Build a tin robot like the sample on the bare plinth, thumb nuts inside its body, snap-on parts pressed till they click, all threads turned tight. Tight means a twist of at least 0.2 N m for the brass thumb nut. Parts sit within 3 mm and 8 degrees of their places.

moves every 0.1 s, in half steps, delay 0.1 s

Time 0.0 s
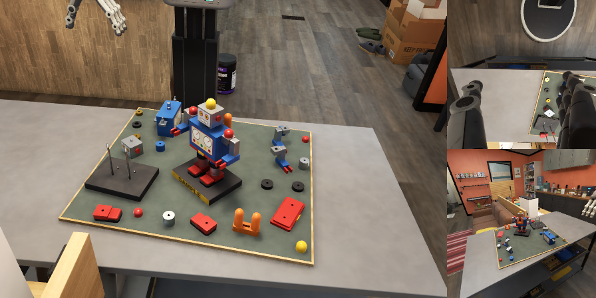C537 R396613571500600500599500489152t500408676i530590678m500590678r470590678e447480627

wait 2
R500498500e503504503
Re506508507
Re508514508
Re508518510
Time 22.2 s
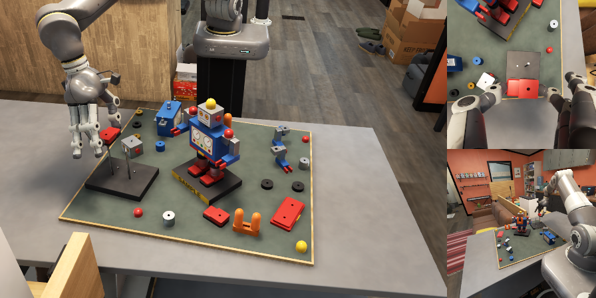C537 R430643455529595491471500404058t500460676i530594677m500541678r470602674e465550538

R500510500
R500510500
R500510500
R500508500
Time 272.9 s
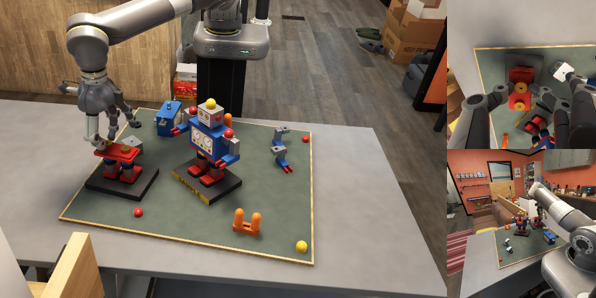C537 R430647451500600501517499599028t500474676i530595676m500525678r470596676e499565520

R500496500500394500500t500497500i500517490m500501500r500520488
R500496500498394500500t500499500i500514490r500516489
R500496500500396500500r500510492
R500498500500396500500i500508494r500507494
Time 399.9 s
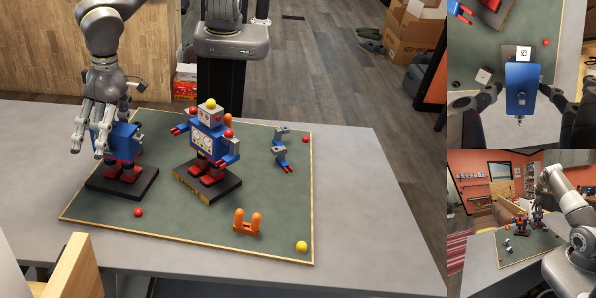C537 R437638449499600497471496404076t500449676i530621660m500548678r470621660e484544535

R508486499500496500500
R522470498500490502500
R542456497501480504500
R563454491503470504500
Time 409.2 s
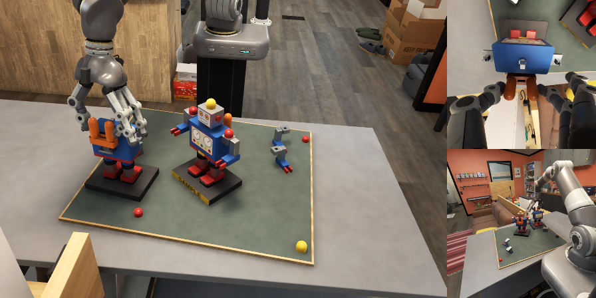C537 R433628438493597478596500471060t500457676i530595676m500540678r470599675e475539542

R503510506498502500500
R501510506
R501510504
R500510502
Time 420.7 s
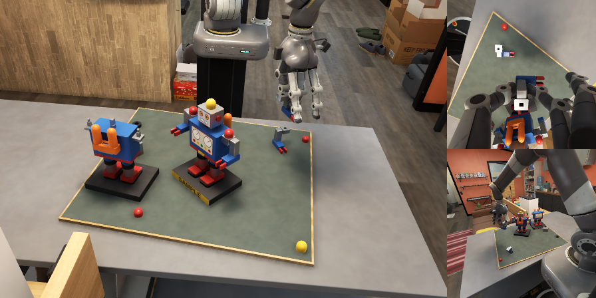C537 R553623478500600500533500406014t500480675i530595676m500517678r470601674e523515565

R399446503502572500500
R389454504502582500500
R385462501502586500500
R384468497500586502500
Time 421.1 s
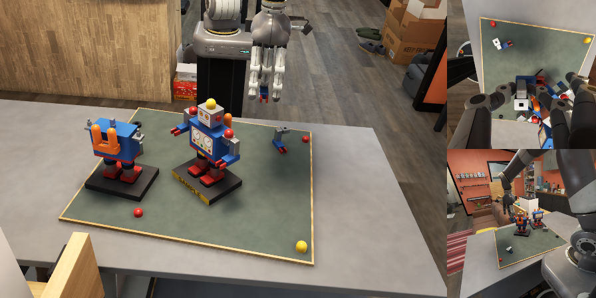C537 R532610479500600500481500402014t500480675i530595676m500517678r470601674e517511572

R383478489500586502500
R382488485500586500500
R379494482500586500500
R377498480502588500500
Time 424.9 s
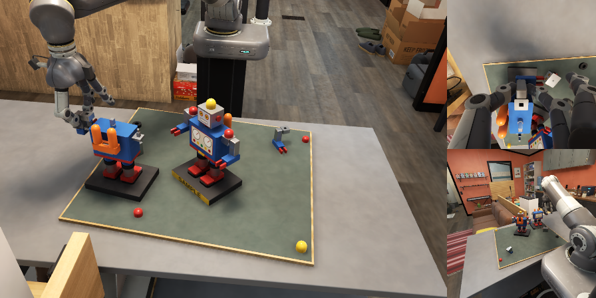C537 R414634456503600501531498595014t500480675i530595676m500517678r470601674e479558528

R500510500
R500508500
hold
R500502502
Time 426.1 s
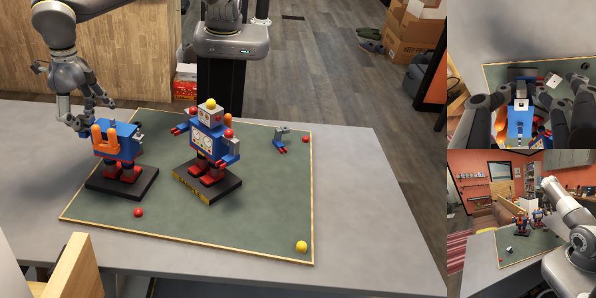C537 R414637456503600501530498595014t500480675i530595676m500517678r470601674e479559527

R500510500
R500508500
R500506500
R500504500
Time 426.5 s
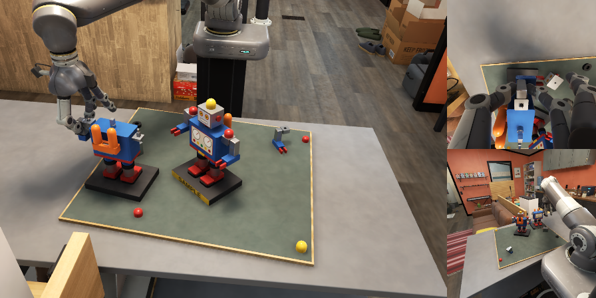C537 R414639456503600501530498595014t500480675i530595676m500517678r470601674e479559527

hold
hold
Rt500507497m500487495r500504498
Rt500501500m500499500r500501500
Rt500498500m500501500
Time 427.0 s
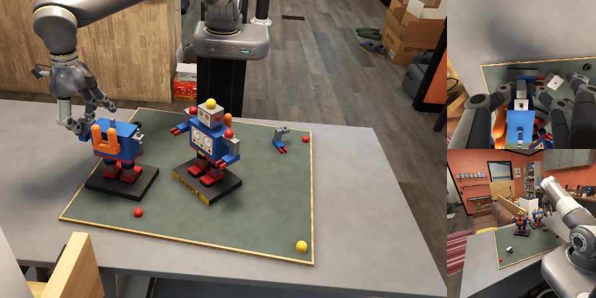C537 R414639456503600501530498595014t500480675i530595676m500517678r470602674e479559527

Rt500497500m500503500
Rt500496500m500503500
Rt500493500i500508496m500508500r500508495
Ri500516492m500507500r500516489
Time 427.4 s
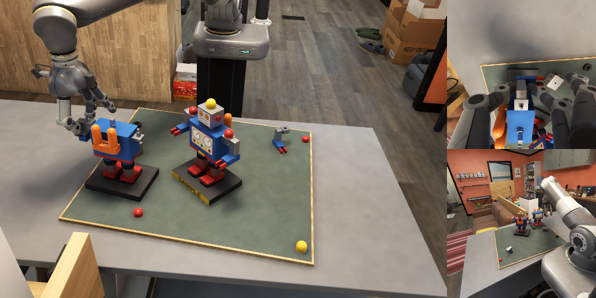C537 R414639456503600501530498595020t500477676i530595676m500520678r470600675e479560527

Rt500496500i500522487m500505500r500513491
Ri500519488r500515489
Ri500514490r500511492
Ri500508493
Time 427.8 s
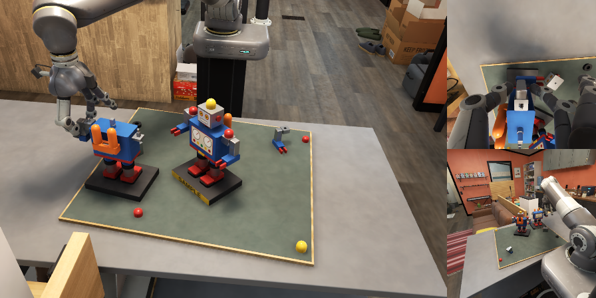C537 R414639456503600501530498595032t500471676i530616664m500527678r470611668e479560527

Rr500505495
Ri500503497r500506494
hold
R500492500i500505496
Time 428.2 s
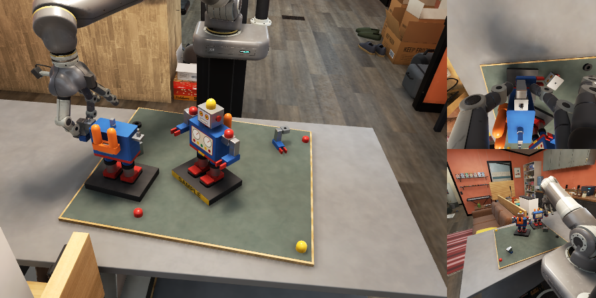C537 R414639456503600501530498595032t500471676i530620661m500527678r470620661e479559527

R500480500i500505496
R500456500
R498430502i500501499
R505414505i500501499
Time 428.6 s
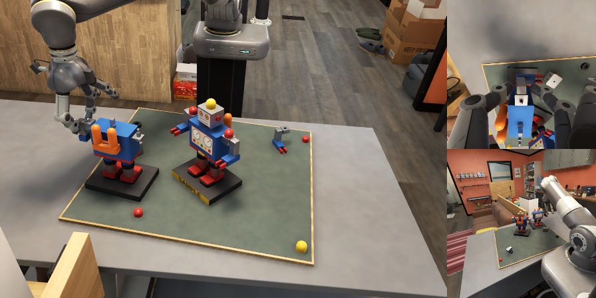C537 R414635456503600501531498595032t500471676i530624658m500527678r470624657e479558528

R514412510500498498500
R532432519500496498500
R552462532499492496500
R572492543499490494500
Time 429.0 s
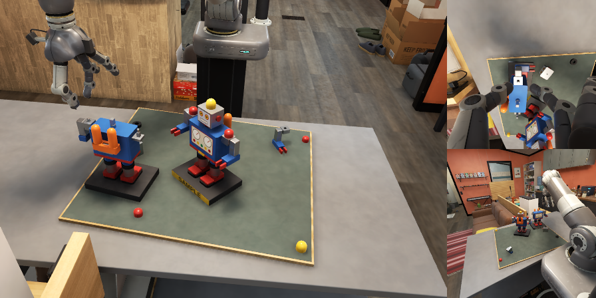C537 R417617458504600500529499596032t500471676i530623658m500527678r470624657e481550531

R582516551499488494500
R586528555499488492500e573440536
R593532558501486492500
R597534561501484492500
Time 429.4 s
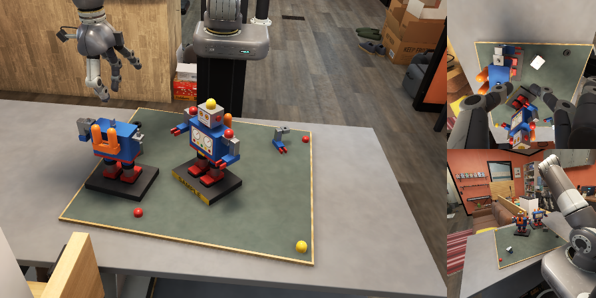C537 R435619469508600498521500598032t500471676i530623658m500527678r470624657e497534539

R599536560501486492500
R597534561501486492500
R599534560501484492500
R599534558503484491500
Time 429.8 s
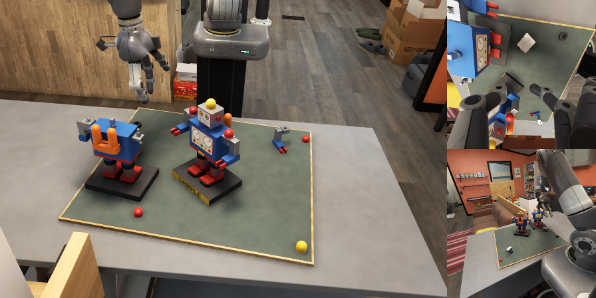C537 R456627482514599498510500600032t500471676i530623658m500527678r470624657e509523551

R602536552503486491500
R604538541501486492500
R607538531501486492500
R609538522503486491500
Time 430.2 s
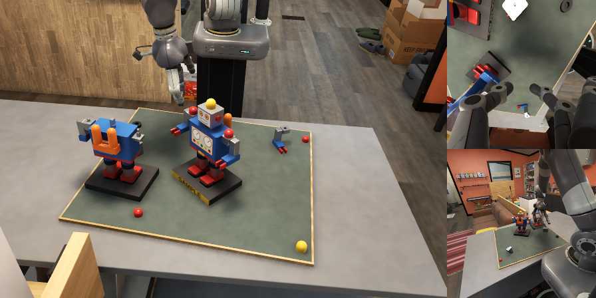C537 R479635493520598500498500600032t500471676i530623658m500527678r470624657e515516562

R612540516503486493500
R611540512501486494500
R613538511501486492500
R613538511501486492500
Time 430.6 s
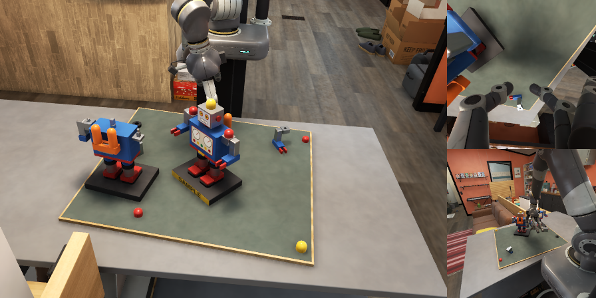C537 R504644498525597504487500599032t500471676i530623658m500527678r470624657e522516564

R613540511501488492500
R614540513501488492500
R614540513501486492500
R609538512501486492500
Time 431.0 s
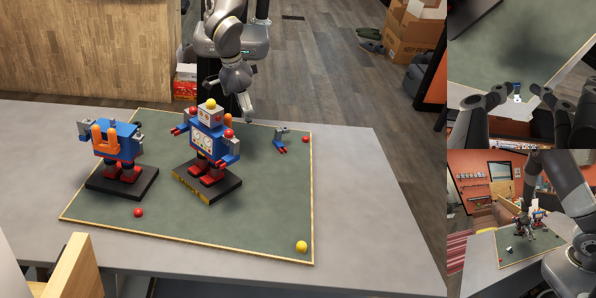C537 R530653500530595507477500597032t500471676i530623658m500527678r470624657e529518563

R597534510501488492500
R579526509501490494500
R554518505501494496500
R533510503499496496500
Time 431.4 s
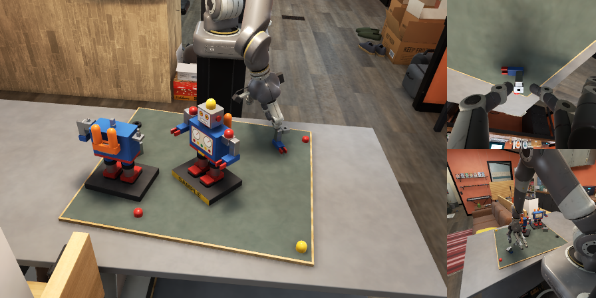C537 R551660503533594512468500595032t500471676i530623658m500527678r470624657e536522560

R514504502
hold
hold
hold
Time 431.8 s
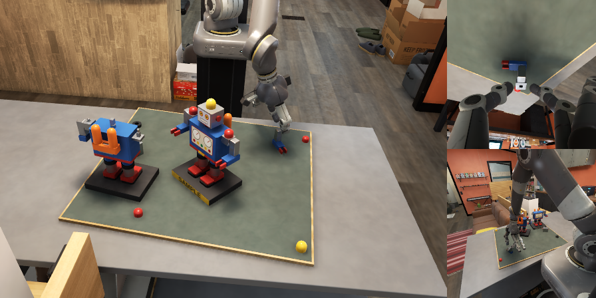C537 R556662503534593512466500594032t500471676i530623658m500527678r470624657e538523560

hold
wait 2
R500508500
R500518500
R500528500502500500500
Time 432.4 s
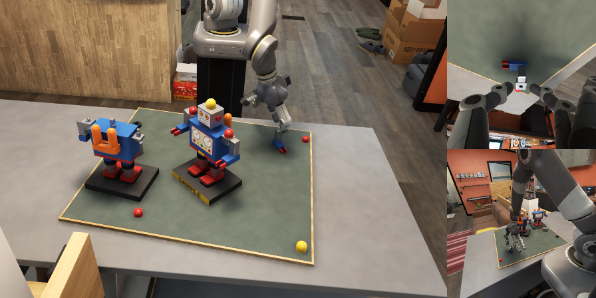C537 R556662503535593512466501594032t500471676i530623658m500527678r470624657e538523559

R498536498
R498538498
R498532500
R500522502
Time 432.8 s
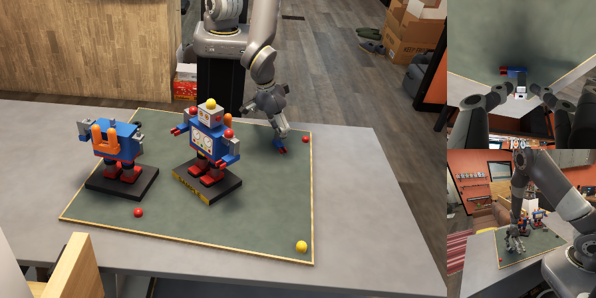C537 R555670503535593513466499594032t500471676i530623658m500527678r470624657e539527554

R500514502
R500506500
hold
hold
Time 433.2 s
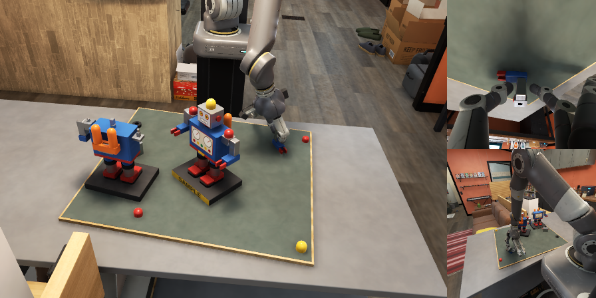C537 R556673503535593513466500594032t500471676i530623658m500527678r470624657e540529552

Rt500504500m500495500
Rt500505500m500494500
Rm500494500
Rt500505500m500494499
Rt500505500m500494499
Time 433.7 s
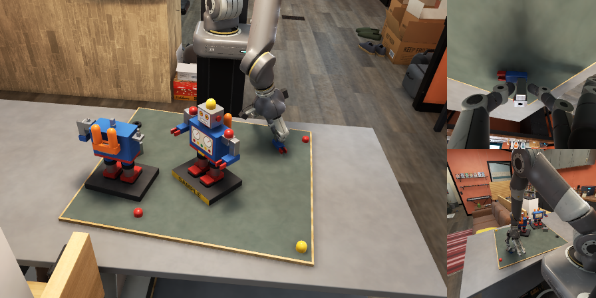C537 R556673503535593513466500594024t500475676i530623658m500522678r470624657e540529552

Rt500505500m500494500
Rt500501500m500499500
Rt500505498i500500499m500492497r500499502
Rt500511495i500496503m500483492r500496504
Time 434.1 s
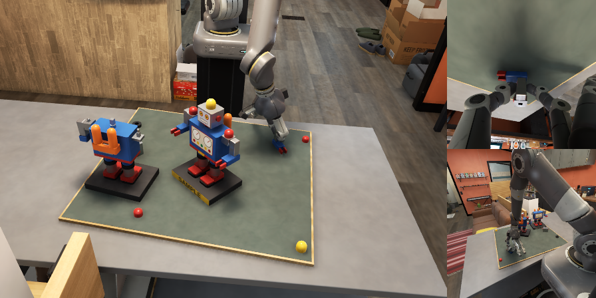C537 R555673503535593513466500594017t500478676i530623658m500519679r470624657e540529552

Rt500515494i500493506m500477489r500493506
Ri500493506m500478490r500493506
Ri500494504m500478490r500492506
Ri500495504r500492506
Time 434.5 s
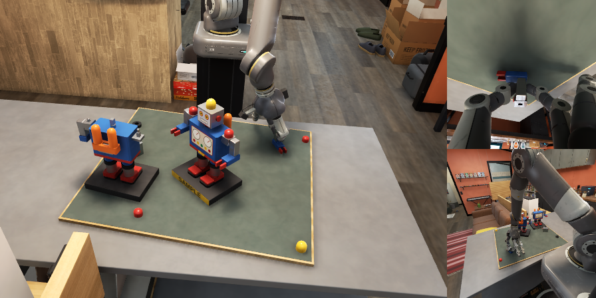C537 R556673503535593513466500594014t500479675i530614666m500517677r470618663e540529552

Ri500495503r500492506
Ri500494504r500492505
Rr500492505
R500498500i500495503r500492505
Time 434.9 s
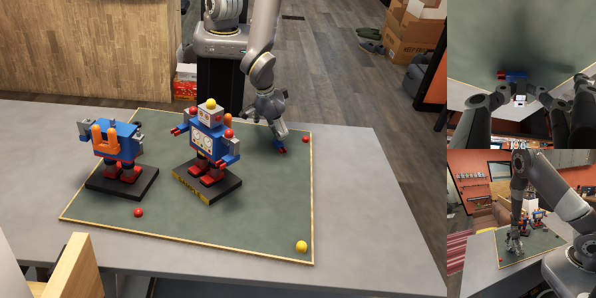C537 R556673503535593513466500594014t500479675i530607671m500517677r470608670e540529552

R500486500i500498501r500492505
R500470500
R496446499i500499501r500497501
R489426496500494500500
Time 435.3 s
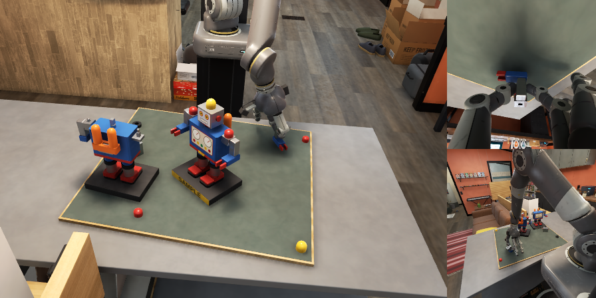C537 R555669503535593513466500594014t500479675i530604673m500517677r470600675e539527554

R475414486500484500500
R458414477502472500500i500503498r500497501
R437422464502460500500
R423430454500452500500i500505497r500496502
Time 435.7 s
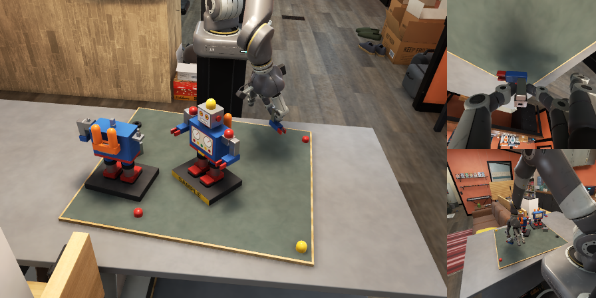C537 R548650500532593517452500588014t500479675i530604673m500517677r470598675e534520561

R415434451502446502500i500501499
R413436452502444502500
R413436450502444500500
R413436452502442500500i500497501
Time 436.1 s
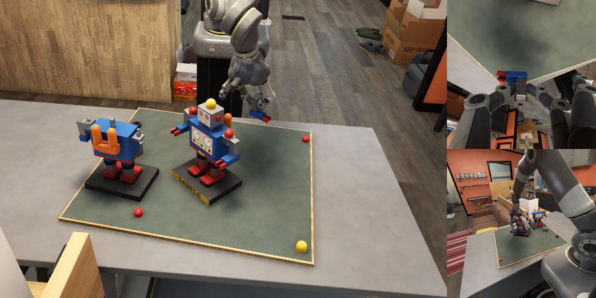C537 R530635489522593529422500562014t500479675i530606671m500517677r470595676e526522556

R413438452502442500500i500496502
R413438452500444500500i500495502
R413436452500444500500i500495503
R413436452502444500500
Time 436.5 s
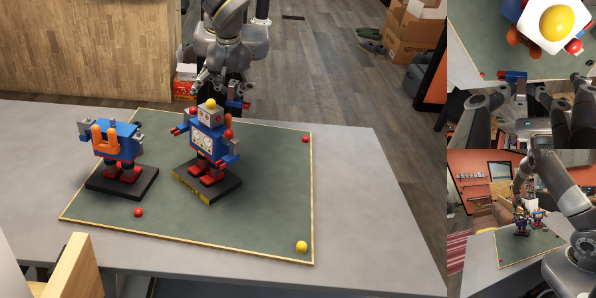C537 R510621479508593535403500523014t500479675i530601673m500517677r470595676e519526549

R415442451502442500500i500495502
R415448451500442502500i500498501
R418468449500438502500
R422494446502434500500i500498500
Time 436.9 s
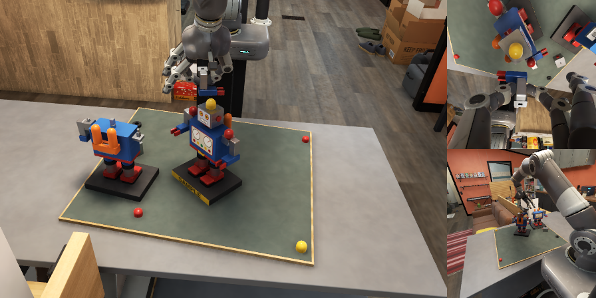C537 R491608469492593535402499480014t500479675i530597676m500517677r470595676e513531542

R427526439502430500500i500498500
R430550435500426502500
R434564434498422502500
R437570436498424500500
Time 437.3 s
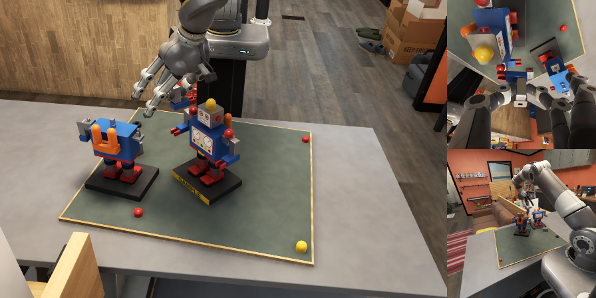C537 R475615455475593528426500433014t500479675i530595676m500517677r470595676e508540534

R442566443498432500500
R451558451498444500500
R468542467498460500500
R483528481496476501500
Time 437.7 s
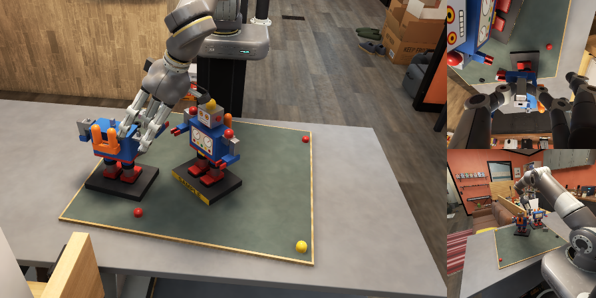C537 R463628444465593514464501407014t500479675i530595676m500517677r470595676e504546530

R492512491496488501500
R497502496
hold
hold
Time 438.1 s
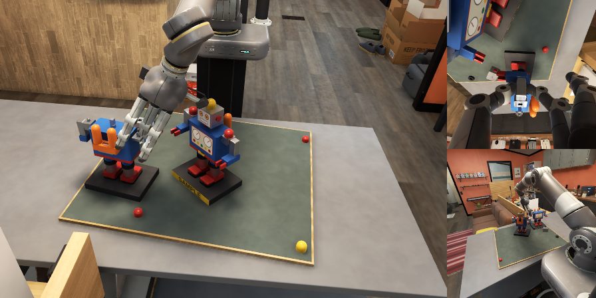C537 R462630442464593510472499404014t500479675i530595676m500517677r470595676e502546530

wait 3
R498502500
R496504501500502500500
R492508501502502500500
R492510501
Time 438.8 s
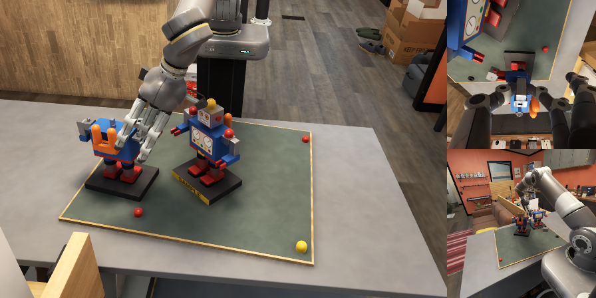C537 R461631442464593510471499404014t500479675i530595676m500517677r470595676e502546530

R492512501500502502500
R494512501
R498514500
R500514500
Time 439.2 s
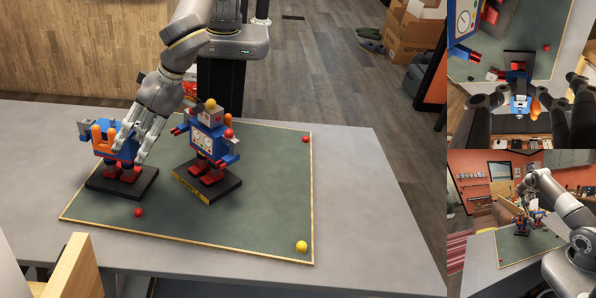C537 R460634442464592511470500405014t500479675i530595676m500517677r470595676e502547529

R500512500
R500508500
R500506500
R500504500
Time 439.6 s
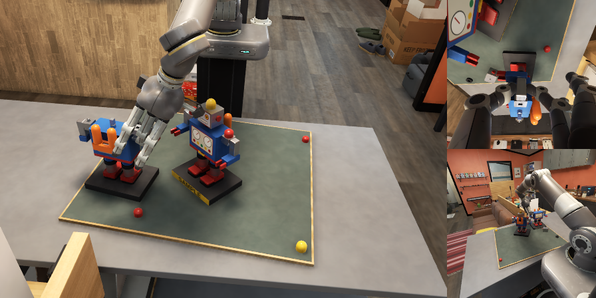C537 R460636442464592511470500405014t500479675i530595676m500517677r470595676e502548528

hold
hold
R500502500
R500502500
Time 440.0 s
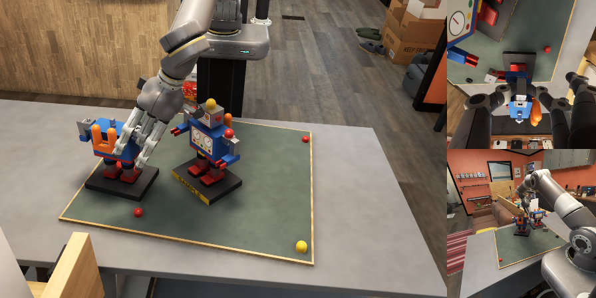C537 R460637442464592511470500405014t500479675i530595676m500517677r470595676e502548528

R500506500
R500508500
R500510500
R500508500
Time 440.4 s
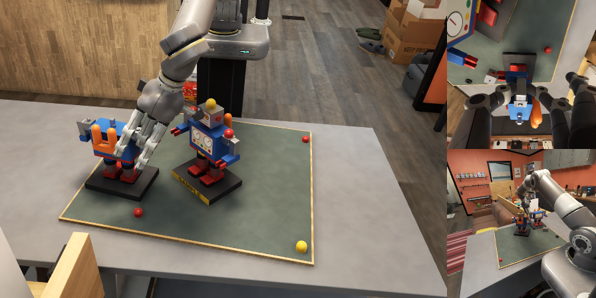C537 R460638442464592511470500405014t500479675i530595676m500517677r470595676e502549528

R500506500
R500504500
hold
hold
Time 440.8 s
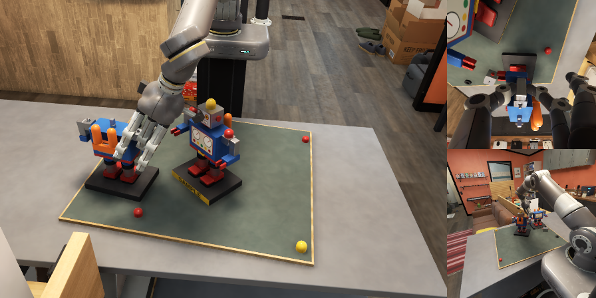C537 R460640442463592511470499405014t500479675i530595676m500517677r470595676e502549528

Rt500511496i500499501m500483493
Rt500504499i500499500m500494498
Rt500499500i500500499m500501500
Rt500498500i500501500m500502500
Rt500497500i500501500m500503500
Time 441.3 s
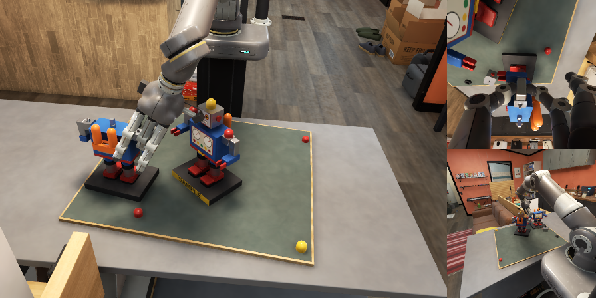C537 R460640442464592511470500405016t500479676i530594676m500518678r470595676e502549528

Rt500496500m500504500
Rt500486500i500514493m500513500r500515492
Rt500480500i500520489m500520500r500519489
Rt500481500i500520488m500520500r500519489
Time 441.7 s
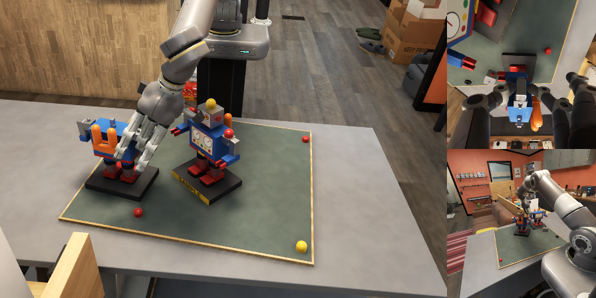C537 R460640442464592511470500405027t500473676i530598675m500523678r470597675e502549528

Ri500514490r500516489
Ri500510492r500512491
Ri500507494
Rr500504496
